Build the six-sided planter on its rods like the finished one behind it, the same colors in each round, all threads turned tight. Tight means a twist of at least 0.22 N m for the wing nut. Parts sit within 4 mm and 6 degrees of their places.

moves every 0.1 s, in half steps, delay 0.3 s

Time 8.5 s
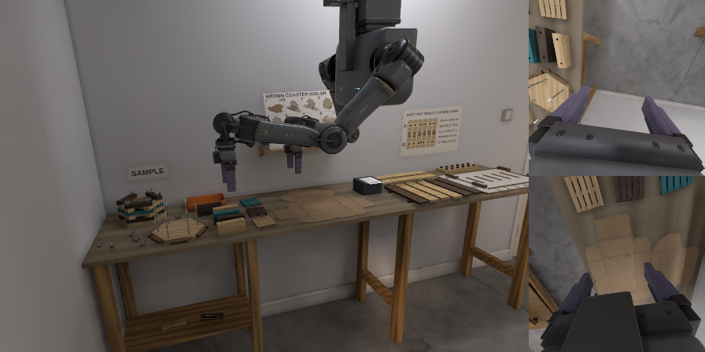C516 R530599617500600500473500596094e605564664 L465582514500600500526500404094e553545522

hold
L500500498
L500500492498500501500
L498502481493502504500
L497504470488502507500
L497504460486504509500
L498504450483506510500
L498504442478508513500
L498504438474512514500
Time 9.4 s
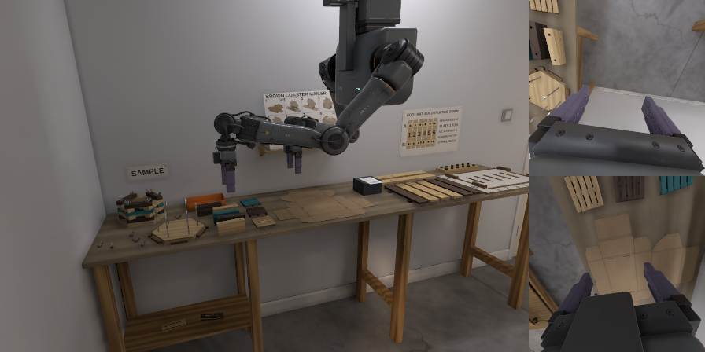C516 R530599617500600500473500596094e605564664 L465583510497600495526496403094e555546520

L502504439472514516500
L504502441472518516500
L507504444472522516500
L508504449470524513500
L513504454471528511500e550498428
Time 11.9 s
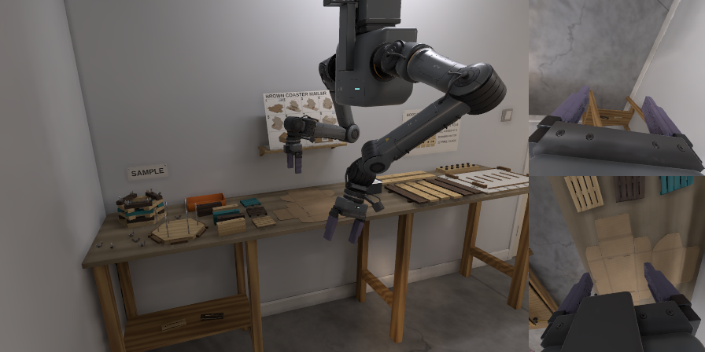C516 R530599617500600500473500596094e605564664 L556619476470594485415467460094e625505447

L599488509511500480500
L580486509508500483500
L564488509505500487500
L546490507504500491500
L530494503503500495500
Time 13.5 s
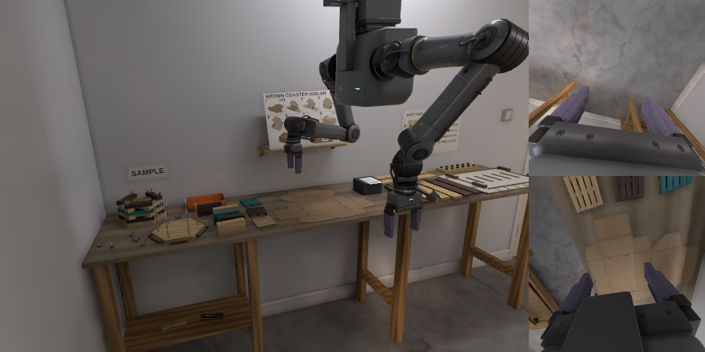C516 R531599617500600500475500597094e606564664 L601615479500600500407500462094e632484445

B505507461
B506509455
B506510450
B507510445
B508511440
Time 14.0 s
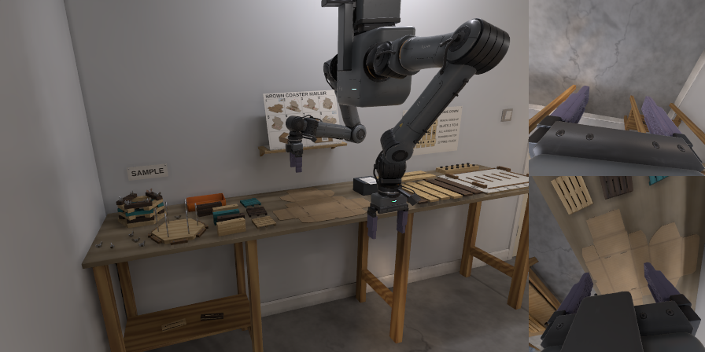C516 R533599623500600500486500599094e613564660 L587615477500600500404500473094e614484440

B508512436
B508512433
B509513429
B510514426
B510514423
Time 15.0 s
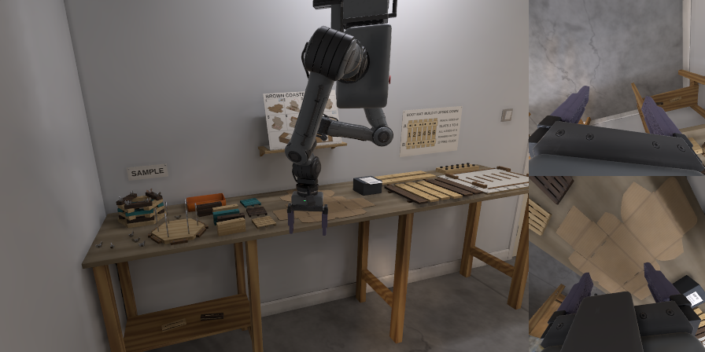C516 R550599640500600500536500593094e638564633 L525615487500600500403500524094e531484441

B511515417
B510515418
B510515419
B510515421
B510514424
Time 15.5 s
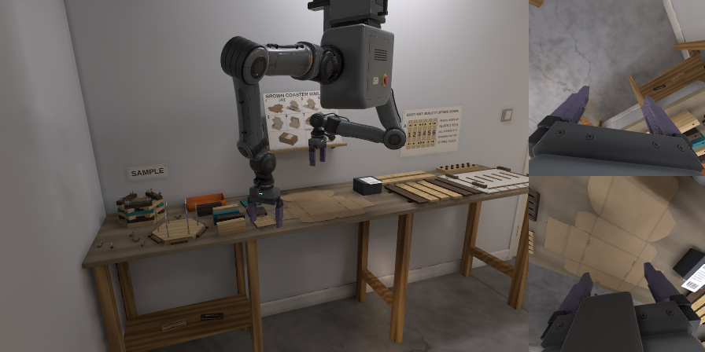C516 R564599646500600500564500577094e646564611 L492615508500600500416500554094e483484463

B510513426
B509513429
B509513432
B508512436
B507511441
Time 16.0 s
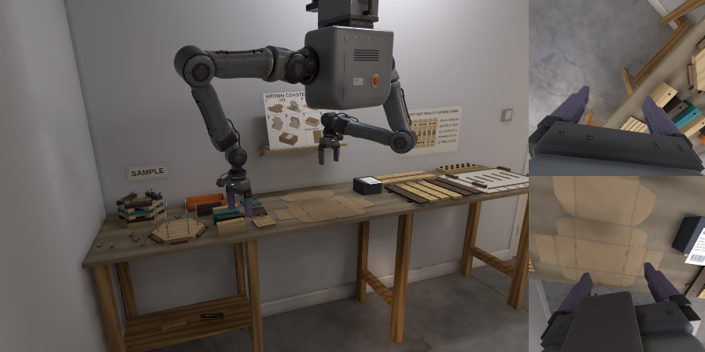C516 R579599647500600500584500554094e646564590 L469615537500600500436500576094e447484497

B507510445
B506509450
B506508455
B505507461
B504507466
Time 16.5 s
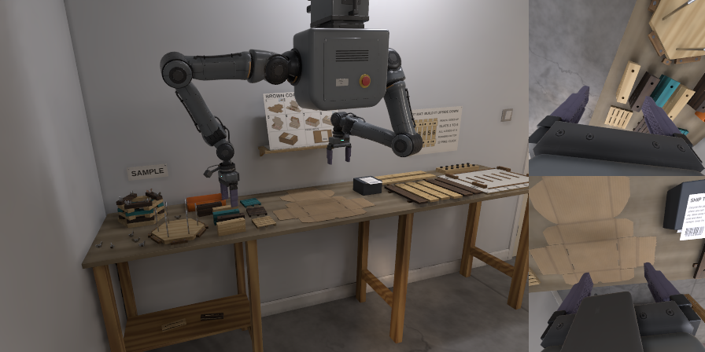C516 R590599644500600500595500532094e642564573 L457615564500600500456500590094e426484531

B503506472
B503504478
B502503485
B501502491
hold
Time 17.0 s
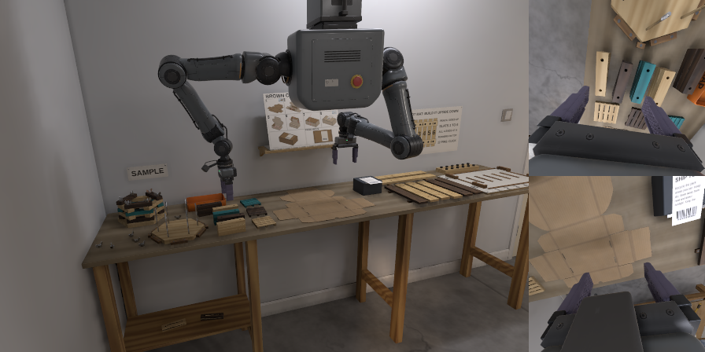C516 R597599642500600500598500518094e637564563 L453615582500600500469500595094e417484553

hold
hold
hold
L500502500500500500460
L501510502500500500460
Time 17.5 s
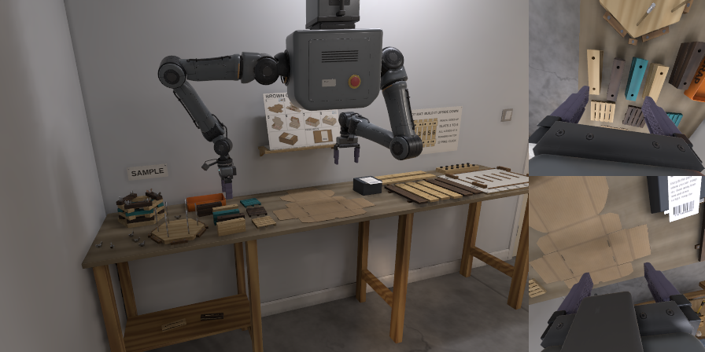C516 R598599641500600500599500515094e636564561 L453615586500600500472500596094e416484558

L501522502500502500460
L500542502
L500558500500500500460
L500558500500500500473
L500550500
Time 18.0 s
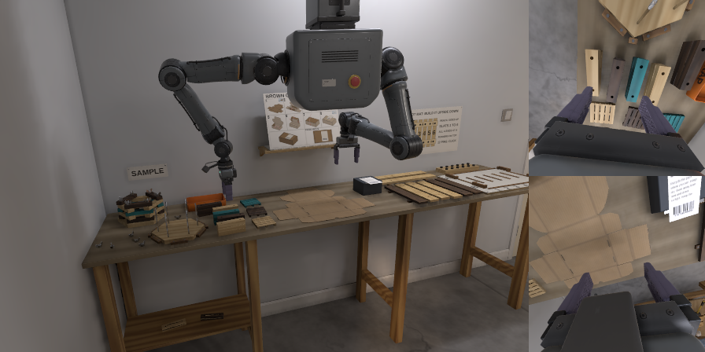C516 R598599641500600500599500515094e636564561 L453619586500600500473500596076e416486559

L500536500
L500522500
hold
L500502500
hold
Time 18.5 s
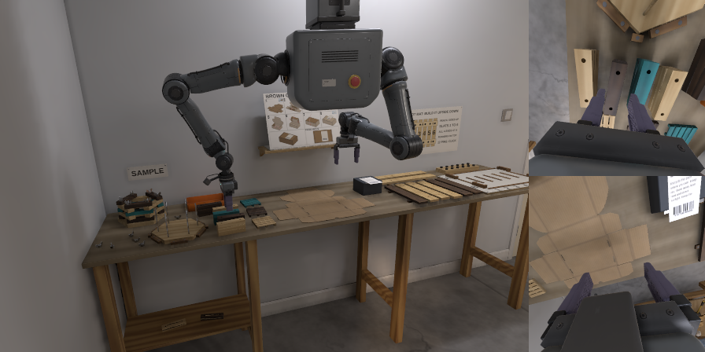C516 R598599641500600500599500515094e636564561 L453632586500600500473500596042e417499561

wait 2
L499514496
L498530491
L498542491
L499544496
L500532500
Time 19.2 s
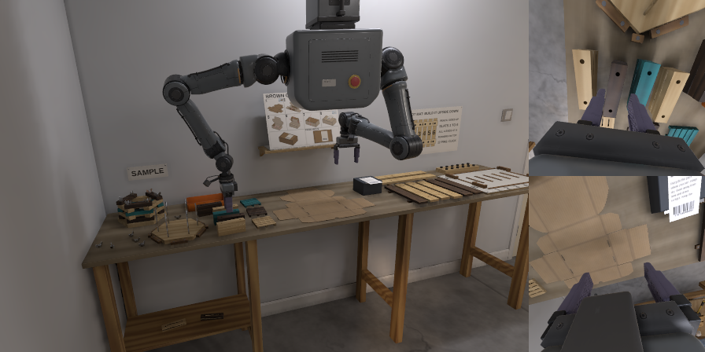C516 R598599641500600500599500515094e636564561 L453633586500600500473500596042e417501561

L500516500500502502478
L498506500
L500502500500500500500
hold
hold
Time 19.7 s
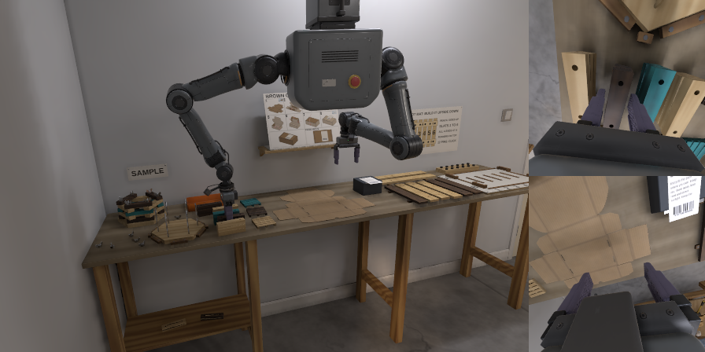C516 R598599641500600500599500515094e636564561 L453643585500600500474500596042e419508562

hold
hold
hold
L500484500
L500464500
L498432500
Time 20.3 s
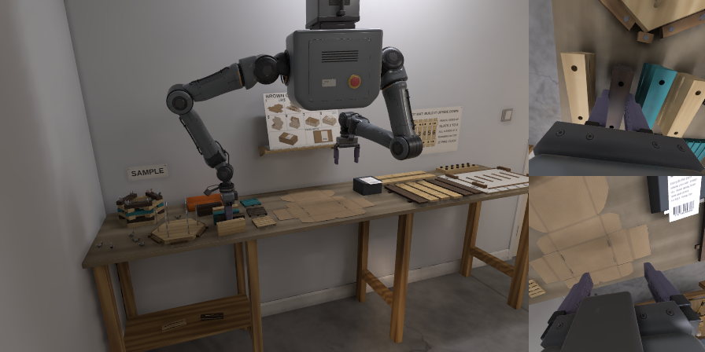C516 R598599641500600500599500515094e636564561 L453643585500600500474500596029e419509562

L492406500500496500500
L464396497500486500500
L435402495500474498500
L405432492500462498500
L383464490500452500500
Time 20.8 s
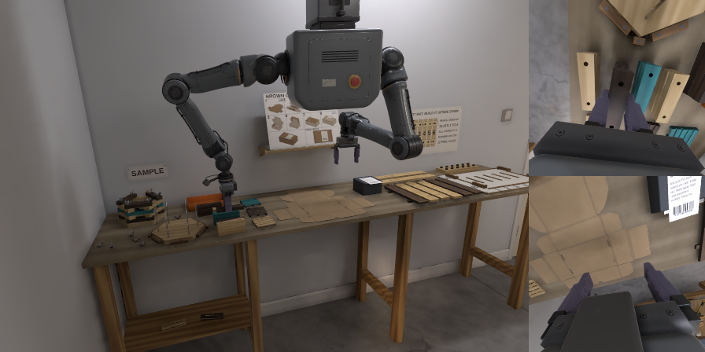C516 R598599641500600500599500515094e636564561 L452629585499600500473500596029e417496560

L373486490500448500500
L369496489500448500500
L369500489500448500500
L371500488501448502500
L373500488500448502500
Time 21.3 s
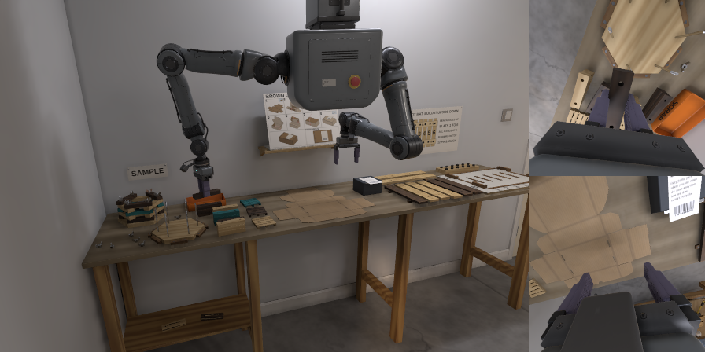C516 R598599641500600500599500515094e636564561 L425613583500600500439500579029e417473556

L381500490500452500500
L401504491500460500500
L424508492500470502500
L455514498500482502500
L482518500
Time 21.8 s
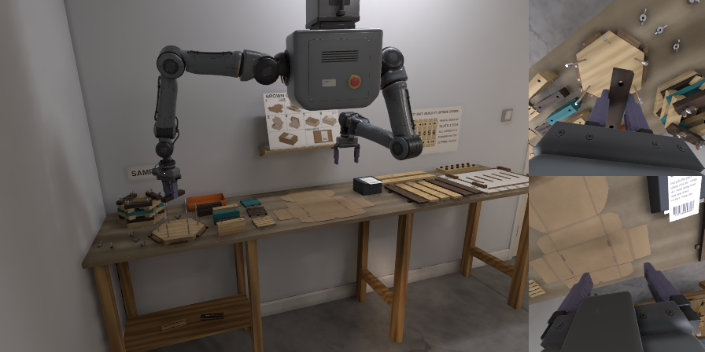C516 R598599641500600500599500515094e636564561 L390613580500600500409500540029e417476557

L496514499500498500500
hold
L500500500
hold
hold
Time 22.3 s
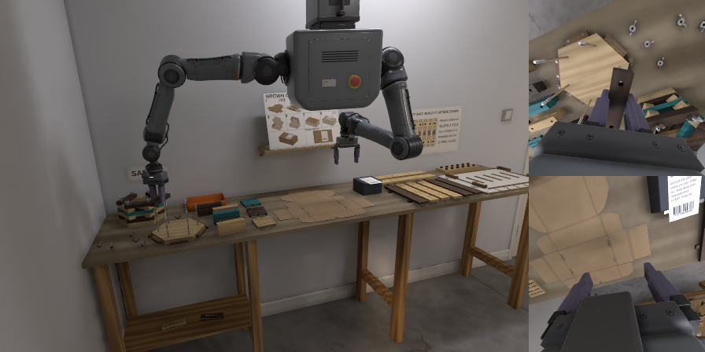C516 R598599641500600500599500515094e636564561 L379617579500600500403500525029e416484558

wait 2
L500510502
L499522504
L501526502
L500528500
L500546500
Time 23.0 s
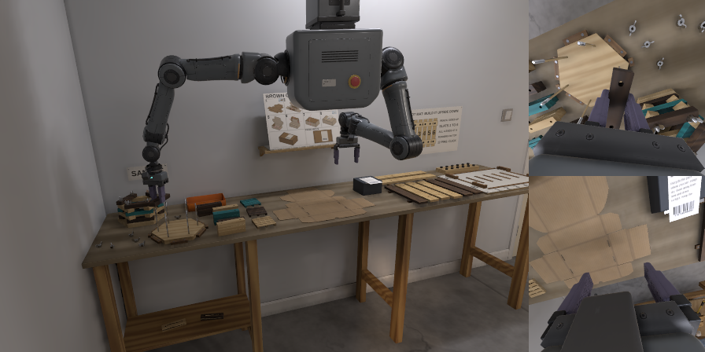C516 R598599641500600500599500515094e636564561 L378618579500600500403500525029e416485558

L500566500
L500582500
L498586500
L500574500
L500554500
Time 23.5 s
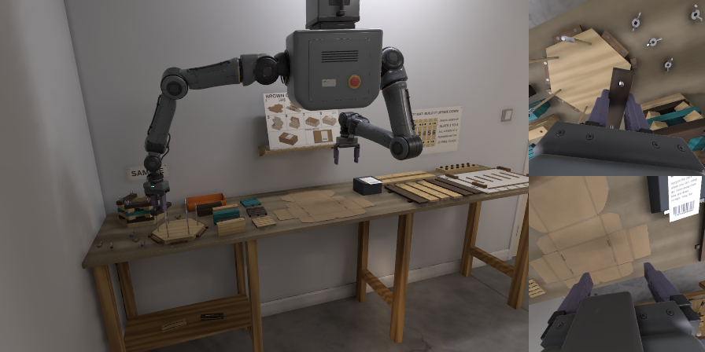C516 R598599641500600500599500515094e636564561 L379630579501600500403501525029e416496561

L498532500
L500514500500500502513
L500504500
L498502500
hold
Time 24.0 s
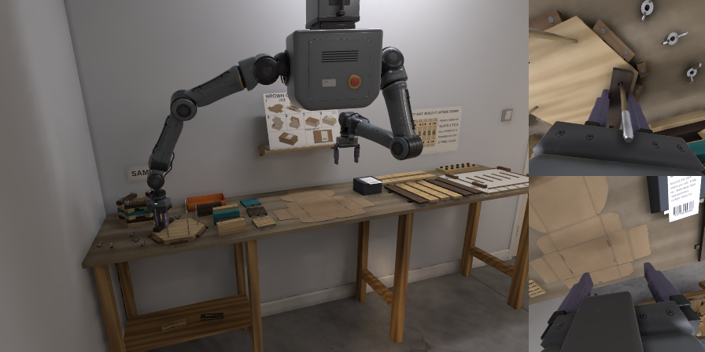C516 R598599641500600500599500515094e636564561 L378647579500600500403500525029e421515565

hold
hold
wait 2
L500486500
L500468500
L498440500
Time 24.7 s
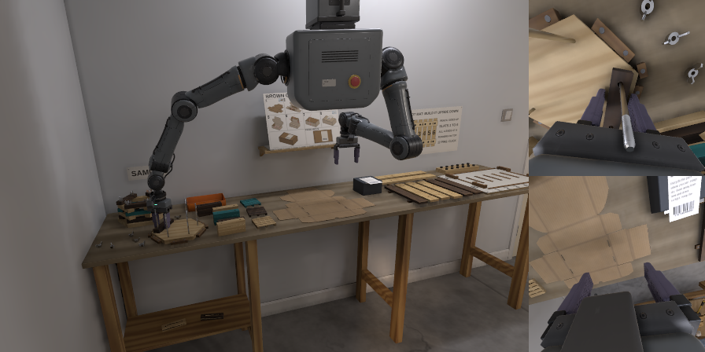C516 R598599641500600500599500515094e636564561 L378648579500600500403500525042e421516565

L502416500
L500394500500502498500
L510390500500504498500
L549416503500520498500
L591452507500536498500e504428476
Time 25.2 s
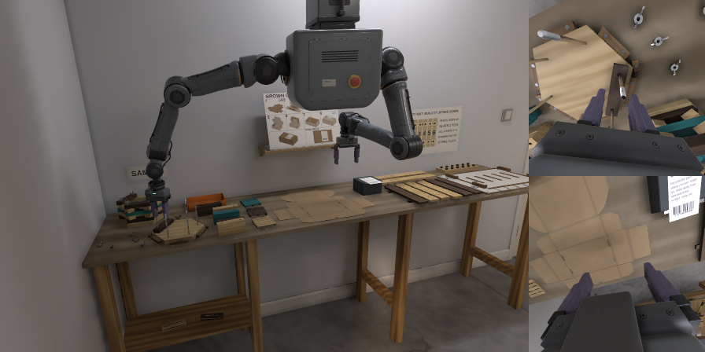C516 R598599641500600500599500515094e636564561 L378632579499600500403499526042e417502562

L615482509500544498500e505456481
L621496510500548500500e503470497
L621502509500550500500e501482502
L623502511500550498500e501496496
L620500512500548498500e500504502
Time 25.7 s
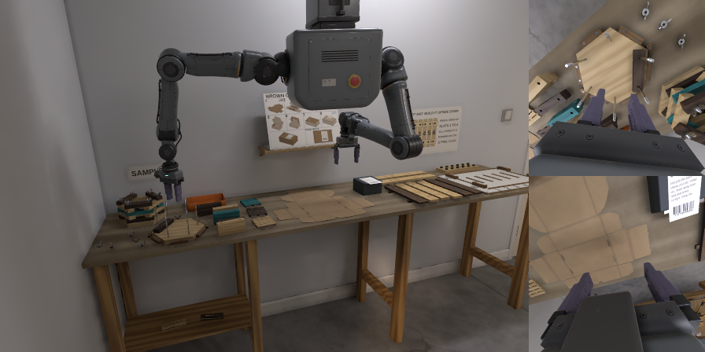C516 R598599641500600500599500515094e636564561 L399616581500600500414499552042e417478556

L621502510500548500500e498516508
L621510509500548500500
L615524509500546500500
L595550508500538500500
L570570507500528500500
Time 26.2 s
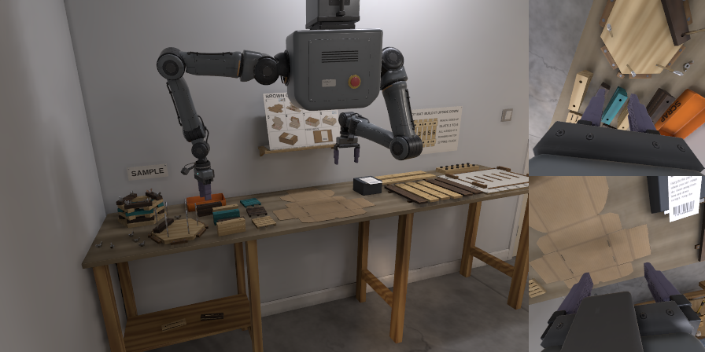C516 R598599641500600500599500515094e636564561 L433617583499600500448499585042e417477557

L540572503498516500500
L518564502500508500500
L504546501
L500528498
hold
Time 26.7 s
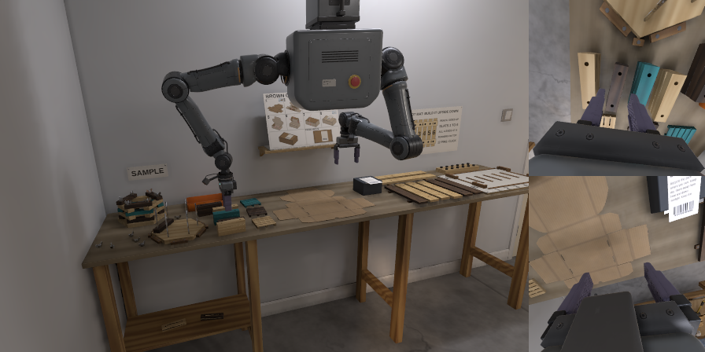C516 R598599641500600500599500515094e636564562 L452632585500600500473500596042e417497560

L500502500
hold
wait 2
L498516500498502500500
L498532500498504500500
L502540500
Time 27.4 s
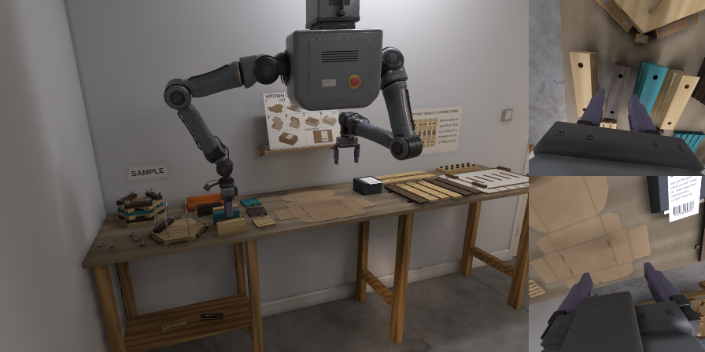C516 R598599641500600500599500515094e636564561 L453638585500600500474499597042e418504561

L500540500
L500528500
L500512500500500500478
L500504500
L500502500
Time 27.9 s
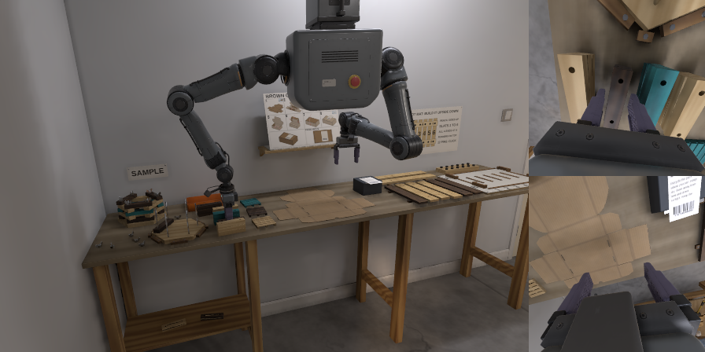C516 R598599641500600500599500515094e636564561 L452646585500600500476500597042e420511562

hold
hold
hold
hold
hold
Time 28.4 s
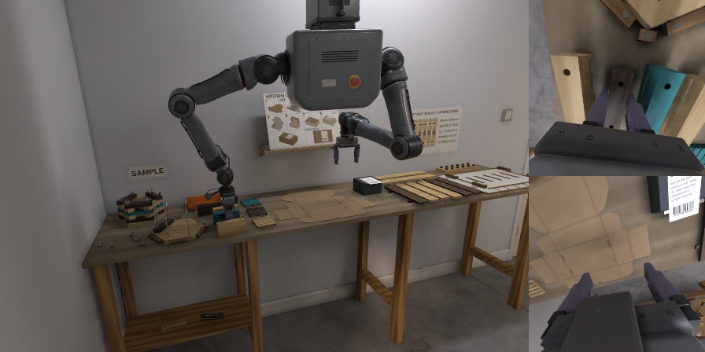C516 R598599641500600500599500515094e636564561 L453648585500600500476500597030e420512562

L500488500
L500470500
L498444500
L498420500500502498500
L487402503500508498500
L472396506500518500500
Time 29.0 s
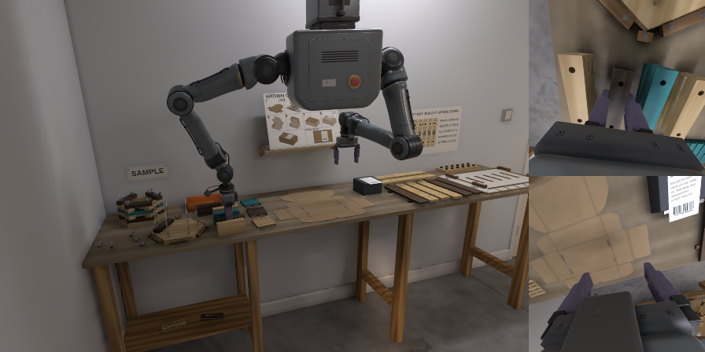C516 R598599641500600500599500515094e636564561 L453643585500600500476500597029e419510562

L442412509500538500500
L415434512500556500500
L396462514500568500500
L389486517500574500500
L391498515500572500500
